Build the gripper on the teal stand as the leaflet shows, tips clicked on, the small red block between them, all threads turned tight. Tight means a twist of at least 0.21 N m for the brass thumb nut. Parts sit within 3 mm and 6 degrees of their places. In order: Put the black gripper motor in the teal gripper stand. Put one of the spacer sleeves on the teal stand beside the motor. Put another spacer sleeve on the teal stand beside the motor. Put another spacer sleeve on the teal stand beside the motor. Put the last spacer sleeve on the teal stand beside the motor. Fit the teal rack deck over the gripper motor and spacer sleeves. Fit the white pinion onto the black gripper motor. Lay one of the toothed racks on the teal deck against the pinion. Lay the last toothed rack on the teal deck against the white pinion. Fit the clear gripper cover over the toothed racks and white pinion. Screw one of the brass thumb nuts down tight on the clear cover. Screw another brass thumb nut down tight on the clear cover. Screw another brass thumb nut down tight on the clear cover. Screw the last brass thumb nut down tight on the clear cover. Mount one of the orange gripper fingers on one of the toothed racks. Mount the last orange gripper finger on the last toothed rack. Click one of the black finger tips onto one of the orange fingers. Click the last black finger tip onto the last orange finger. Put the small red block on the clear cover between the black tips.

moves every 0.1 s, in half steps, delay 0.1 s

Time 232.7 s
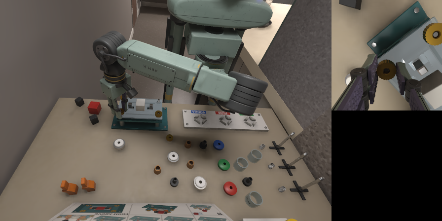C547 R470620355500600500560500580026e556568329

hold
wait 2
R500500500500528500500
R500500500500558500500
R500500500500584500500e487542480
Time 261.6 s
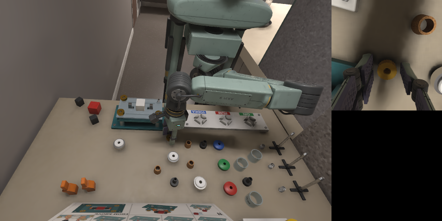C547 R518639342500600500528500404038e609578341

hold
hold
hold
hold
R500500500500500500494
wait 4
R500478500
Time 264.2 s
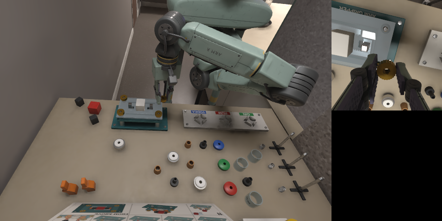C547 R509608364500600500597500526026e593566338

R500510500
R500500500
hold
R499500502
R496500514
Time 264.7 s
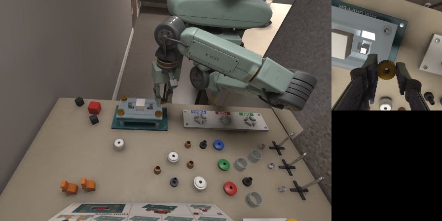C547 R509611364500600500596500528026e593569336

R492500532e480488497
R485502552e458496484
R482508559e449498480
R487522544e466500486
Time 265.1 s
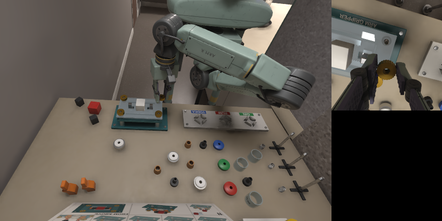C547 R507611370500600500596500528026e588567335

R495536520e488506493
R500534504e500512493
R501522498
R500516500
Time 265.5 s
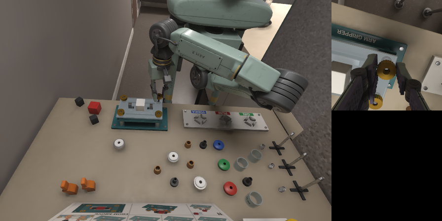C547 R505617376500600500596500528026e584568333

R500514500
R501508498
R500502500
hold
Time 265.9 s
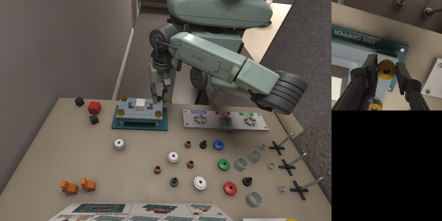C547 R505619376500600500596500528027e584569332

hold
R500502500500530500500
R500502500500562500500
R500502500500592500500e460566459
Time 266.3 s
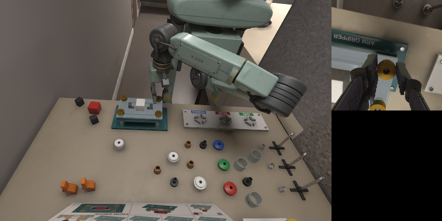C547 R505619376500600500599500515027e583570331

R500502500500610500500
R500502500500618500500e476538478
R500502500500620500500e494510494
R500502500500618500500e498508496
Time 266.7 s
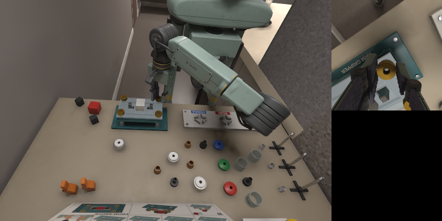C547 R505620376500600500580500440027e576582325

R499502497500620500500e498504499
R498502499500618500500e500500500
R498502499500620500500e503496502
R498502499500620500500e499498502
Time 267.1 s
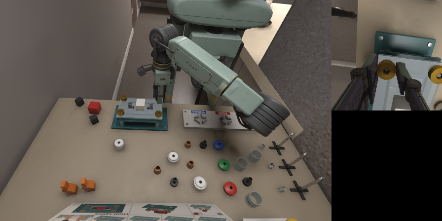C547 R505620376500600500505500400027e576582324

R498502499500620500500e497504498
R498502499500618500500e498502499
R498502499500618500500e500500500
R498502499500620500500e498502499
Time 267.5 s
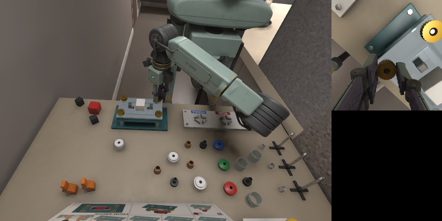C547 R505620376500600500425500433027e576582324

R498502499500618500500e498502499
R498502499500622500500e500498500
R498502499500618500500e500500500
R500502500500618500500e498502499
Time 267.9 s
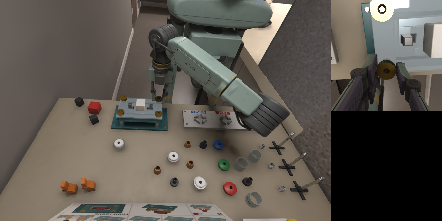C547 R505620376500600500401500515026e575582324

R500502500500620500500e500500500
R499502502500622500500e500498500
R499502502500620500500e503494502
R500502500500618500500e502498501
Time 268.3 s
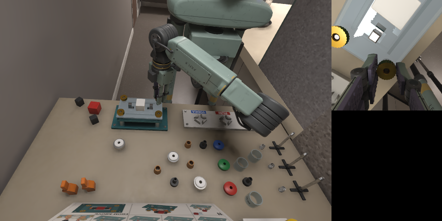C547 R505620376500600500448500586026e575582324

R500502500500616500500e487522490
R500502500500598500500
R500502500500576500510
R500502500500544500508e480530487
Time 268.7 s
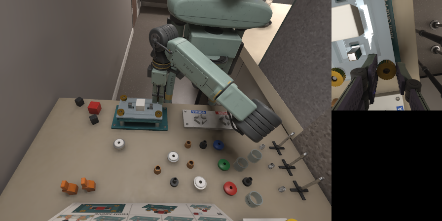C547 R505620376500600500523500597026e572586322

hold
hold
R500500500500494500500
R500500500500472500500
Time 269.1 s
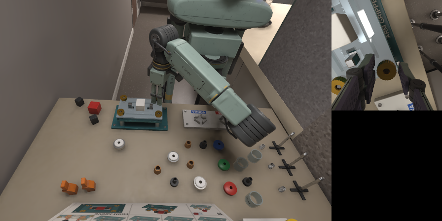C547 R505620376500600500535500594035e569590321

R500500500500446500500
R500500500500418500500e543442526
R500500500500398500500
R500498500500392500500
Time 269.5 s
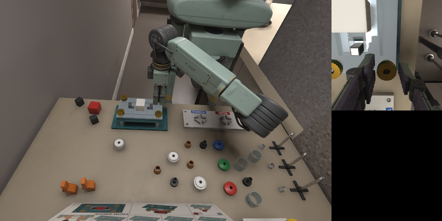C547 R505620376500600500489500599035e575583324

R500498500501390503500e533454530
R500500500501390503500e519476519
R500500500500390500500e505494503
R500500500500390500500e498504496
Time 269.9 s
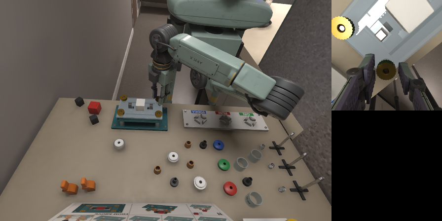C547 R505620376500600500420500560035e582572330

R500500500500390500500e497508493
R501500498500390500500e505496503
R500500500500388500500e506492506
R500498500500390500500e502500501
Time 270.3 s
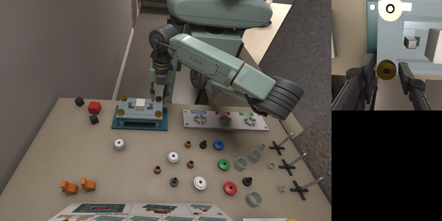C547 R505620376500600500402500483035e582572330

R500498500500388500500e497508493
R500500500500390500500e501502498
R500500500500390500500e503496502
R500500500500390500500e502500501
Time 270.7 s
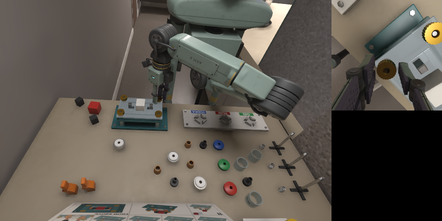C547 R505620376500600500445500416035e582572330

R500500500499388502500e499504497
R500500500500388500500e498506496
R500500500500388500500e502498501
R500500500500388500500e502498501
